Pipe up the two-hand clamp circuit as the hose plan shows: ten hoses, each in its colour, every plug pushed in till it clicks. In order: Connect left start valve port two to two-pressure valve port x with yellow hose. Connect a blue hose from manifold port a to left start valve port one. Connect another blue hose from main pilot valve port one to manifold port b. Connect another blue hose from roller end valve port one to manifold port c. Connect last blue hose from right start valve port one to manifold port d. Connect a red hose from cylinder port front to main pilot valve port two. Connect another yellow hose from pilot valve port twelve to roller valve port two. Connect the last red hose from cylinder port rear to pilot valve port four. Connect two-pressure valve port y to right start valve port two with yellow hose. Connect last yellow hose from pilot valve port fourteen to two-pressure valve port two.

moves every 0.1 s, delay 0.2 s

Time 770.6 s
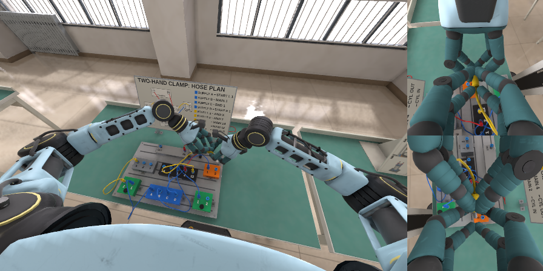C554 R514623318452587513525500597005t518489630i519511630m481505630r481495630e604585268 L505614320567571479470500405000t518505632i519494633m481493632r481510632e403579292

Ri501473484 Lm500514494
Ri501473484
Ri501473484
Ri501473484
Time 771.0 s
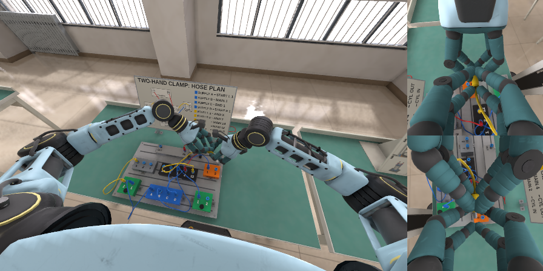C554 R514623318452587513525500597005t518489630i519511630m481505630r481495630e604585268 L505614320567571479470500405000t518506632i519494633m481493633r481510633e403579292

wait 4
Rt500513494i501477487m500481488r500520488
Rt500505498i500491496m500492496r500508496
Rt500499500i500501500m500501500r500499500
Rt500497500i500503500m500503500r500497500
Rt500495500i500505500m500505500r500495500
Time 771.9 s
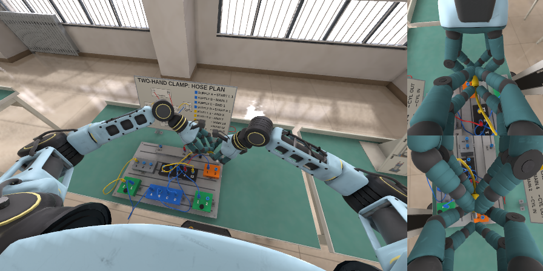C554 R514623318452587513526500597008t518488630i519512630m481506630r481494630e604585268 L505614320567571479470500405000t518506632i519494633m481493633r481510633e403579292

Rt500492500i500508500m500510500r500490500
Rm500510501r500490501
Rt501498501i500503501m500508501r500492501 Lt500491496i500516493m500516493r500485493
R501499498 Lt500490496i500517492m500517492r500484493
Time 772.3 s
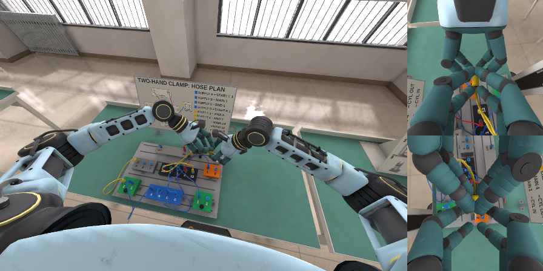C554 R514623318452587513526500597022t518481631i519519630m481514630r481486630e604585268 L506615320567571479470500405000t518506632i519494633m481492633r481510633e403579292

R507495496 Lt500489495i500518491m500518491r500482492
R515491495r500498500 Lt500488494i500519490m500519490r500481491
R529495497501500504500m500501500r500499500 Lt500487494i500520489m500521490r500480490
R542506500502501508500 Li500521489m500522489r500479490
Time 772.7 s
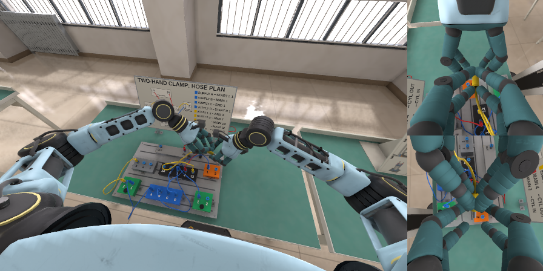C554 R517621317452586513526500597022t519481631i519519631m481518631r481481631e606584267 L506615320567571479470500405000t518505632i519495633m481493633r481510633e403579292

R553522504504501513500 L503503499502503504500t500486493i500523488m500523488r500477489
R559535507505501517500 L506507499504508509500t500485493i500524487m500524487r500476488
R563543509506502519500 L511514498507514517500t500484492i500525486m500525486r500475487
R564546511506503519500 L515521498511519523500i500526485m500526485r500474486
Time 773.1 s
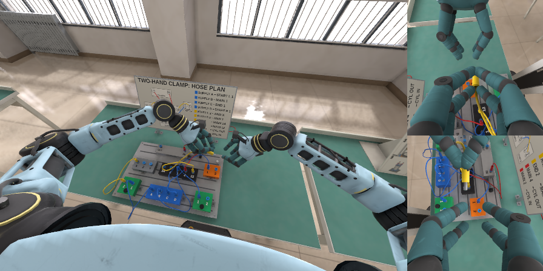C554 R533627319440578516526500597022t519481631i519519631m481519631r481481631e616583252 L506616320563574478467501406000t518505632i519495633m481493633r481510633e405579294

R564547512506503519500 L518528498516524528500t501483491i500527484m500528484r500473485
R563547512507502519500 L519532497521528531500t501482491i500528483m500529483r500472484
R558543510507502518500 L519537496525531531500t500481490i500529482m500530482r500471483e565489526
R551539508507502516500 L519540496528532528500t500481489i500530480m500530481r500469482
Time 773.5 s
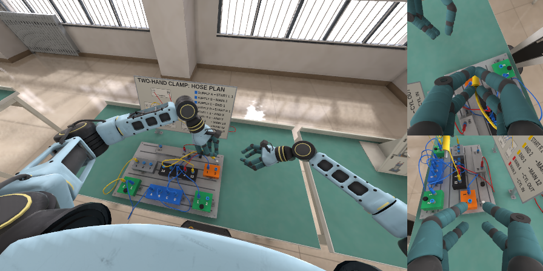C554 R555643324423560522529501596022t519481631i519519631m481519631r481481631e618587241 L511626319530593479441500419000t519505632i519495633m481493633r481510633e423579304

R538530506505501512500 L517546496531532524500t500480489i500531479m500531480r500468481
R526522504504501508500 L515550497531531520500t500479488i500532478m500532479r500467480
R512511502502500504500 L512553497526526514500i500533477m500533478r500466479
R503504500 L508553498520519509500t500478487i500534476m500534477r500465478
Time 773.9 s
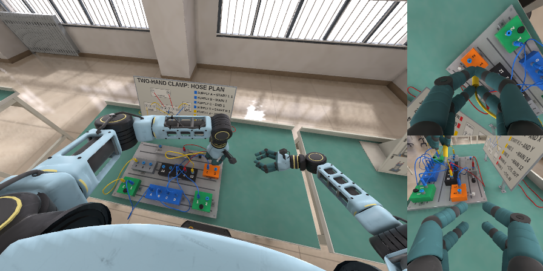C554 R571655327415544527531500595022t519481631i519519631m481519631r481481631e610595244 L517643319495600508414500448000t518505632i519495633m481493633r481510633e443577309

R498500500500500500500 L505546498512512505500t500477486i500535474m500535475r500464476
R497499499 L502536498507507502500i500536473m500536474r500463475
L501522498t500476485i500537472m500537473r500462474
Li500538471m500538472r500462473
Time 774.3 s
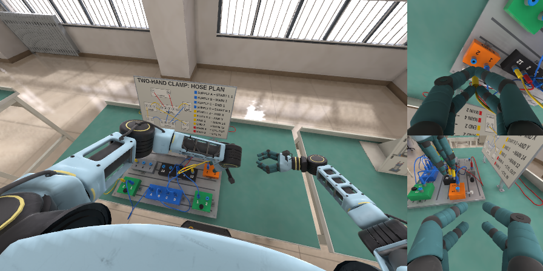C554 R572657327414543528531500595022t519481631i519519631m481519631r481481631e609596245 L520659320489595528406499465000t518505631i519495633m481494633r481510633e453583306

Lt500475484i500539470m500539471r500461472
Lt500474484i500539469m500539470r500460471
Lt501474482i500540467m500540468r500459469
Lt501473482i500541466m500541467r500458468
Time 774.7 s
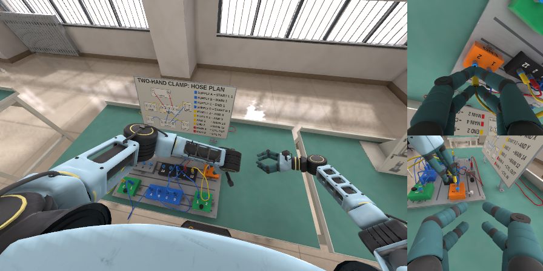C554 R572657327414543528531500595022t519481631i519519631m481519631r481481631e609596245 L520662320489595529406500466000t518504631i519495633m481494633r481510633e453584305

Lt500472481i500542465m500541466r500458467
Lt500472481i500543464m500542465r500457466
R498499499 L498500499t500472480i500543462m500543463r500456464
Lt500471479i500544461m500543462r500456463
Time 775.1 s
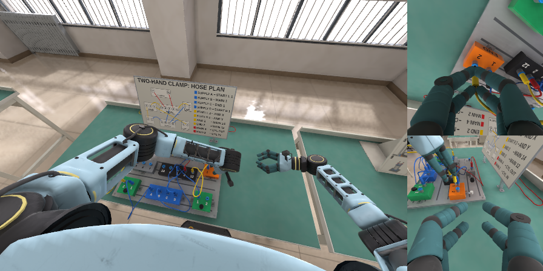C554 R572656327414543528531500595022t519481631i519519631m481519631r481481631e609596245 L520662320489595529406500466000t518504631i519495633m481494633r481510633e453584305

Li500544460m500544461r500455462
Lt500470479i500545459m500545460r500454461
Lt500470478i500546457m500545459r500454460
Lt500469477i500546456m500546457r500453458
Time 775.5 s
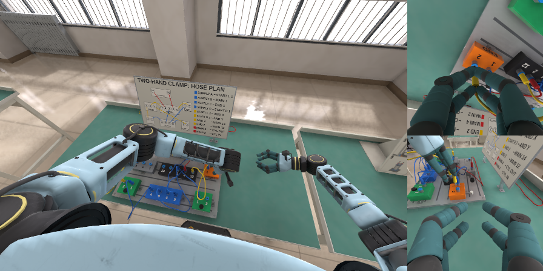C554 R572656327414543528531500595022t519481631i519519631m481519631r481481631e609596245 L520662320489595529406500466000t518504631i519495633m481494633r481510633e453584305

Lt501469476i500547454m500546456r500453457
Lt501468476i500547453m500546455r500452456
Lt501468475i500548452m500547454r500452455
Lt500467475i500548451m500547453r500451454
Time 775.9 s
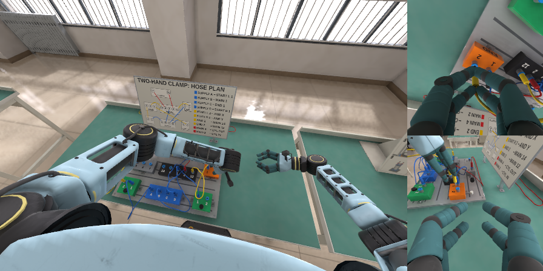C554 R572656327414543528531500595022t519481631i519519631m481519631r481481631e609596245 L520662320489595529406500466000t519504631i519495633m481494632r481509633e453584305

hold
hold
Lr500452454
hold
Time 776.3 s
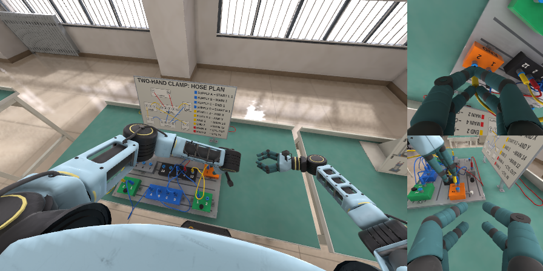C554 R572656327414543528531500595022t519481631i519519631m481519631r481481631e609596245 L520662320489595529406500466000t518503631i519495633m481494632r481509633e453584305

hold
hold
hold
hold
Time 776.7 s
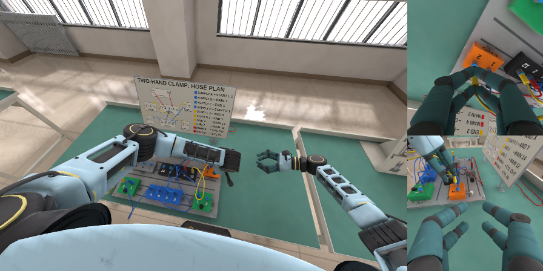C554 R572656327414543528531500595022t519481631i519519631m481519631r481481631e609596245 L520662320489595529406500466000t518503631i519495633m481494632r481509633e453584305

hold
hold
hold
hold
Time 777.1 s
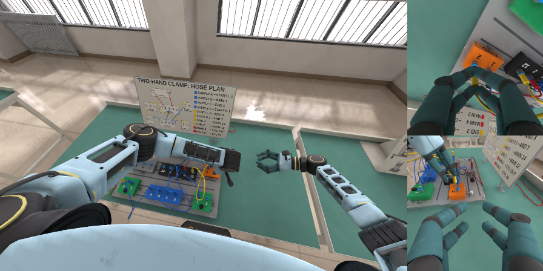C554 R572656327414543528531500595022t519481631i519519631m481519631r481481631e609596245 L520662320489595529406500466000t518503631i519495633m481494632r481509633e453584305

L498505499504500501500
L498510499507500502500
L498512499507500502500
L499510500505500502500
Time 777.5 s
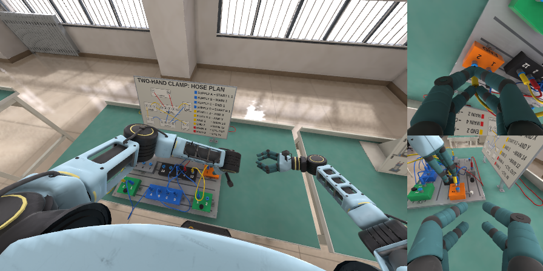C554 R572656327414543528531500595022t519481631i519519631m481519631r481481631e609596245 L519664320488594532406500466000t518503631i519495633m481494632r481509633e454585305

L500508500
L499507500
L499504499
hold
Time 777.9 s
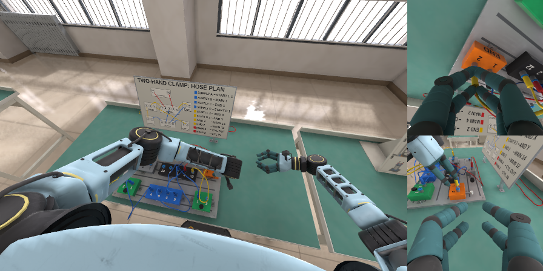C554 R572656327414543528531500595022t519481631i519519631m481519631r481481631e609596245 L519667320486592536406500466000t518503631i519495633m481494632r481509633e456586303

hold
hold
hold
hold
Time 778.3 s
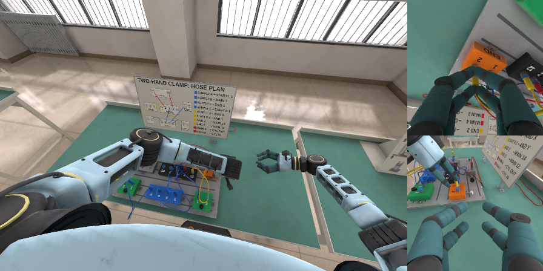C554 R572656327414543528531500595022t519481631i519519631m481519631r481481631e609596245 L520668320486592537406500466000t518503631i519495633m481494632r481509633e457587303

hold
hold
hold
hold
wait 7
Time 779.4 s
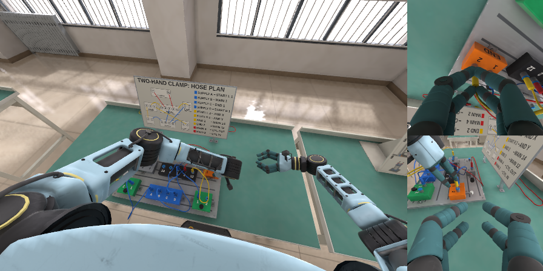C554 R572656327414543528531500595022t519481631i519519631m481519631r481481631e609596245 L520668320486592536406500466000t518503631i519495633m481494632r481509633e457587303

L500501500
L501502500
L501504500e505499499
L500506500e504500499
L499508500e503501499
L498509500
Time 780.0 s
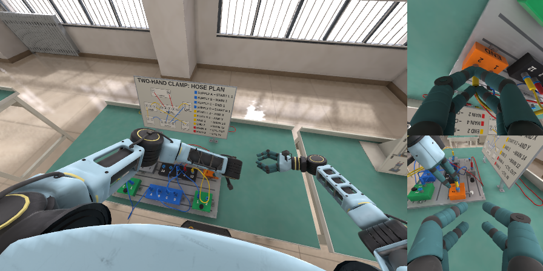C554 R572657327414543528531500595022t519481631i519519631m481519631r481481631e609596246 L520669320486592537406500466000t518503631i519495633m481494632r481509633e458587303

L498508500
L498509499t500470478i500546457m500545459r500454460
R499499500 L498511499t500473481i500543463m500542465r500458466
L498512499t500476485i500539470m500538471r500461472
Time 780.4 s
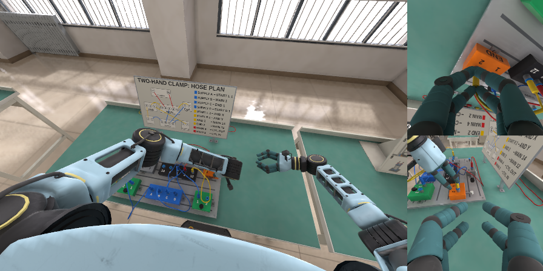C554 R572656327414543528531500595022t519481631i519519631m481519631r481481631e609596246 L520670321486592537406500466000t518503631i519495633m481494632r481509633e459587303

L499509500t500479488i500534476m500533477r500466478
Lt500483491i500529481m500528482r500471483
Lt500487494i500524487m500523488r500476488
L498508500t500490496i500518491m500516492r500482492
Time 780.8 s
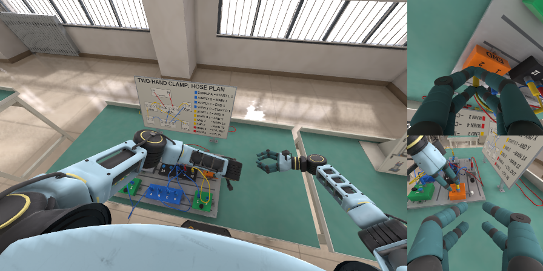C554 R572656328414543528531500595022t519481631i519519631m481519631r481481631e609596247 L521671321486591538406500466000t518504631i519495633m481494632r481510633e460588303

Lt500493497i500514493m500513494r500486494
Li500514493
hold
Lm500513495
Lr500485495
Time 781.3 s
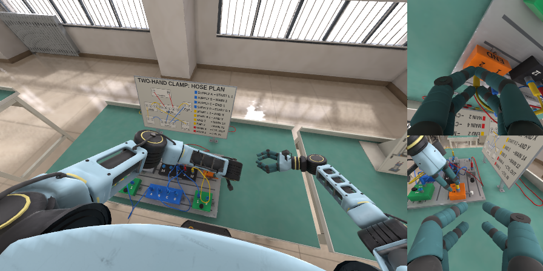C554 R572656328414543528531500595022t519481631i519519631m481519631r481481631e609596247 L521671321486591538406500466000t518505632i519494633m481494632r481511632e460588303

hold
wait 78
L498505500
L498502500
L498499500
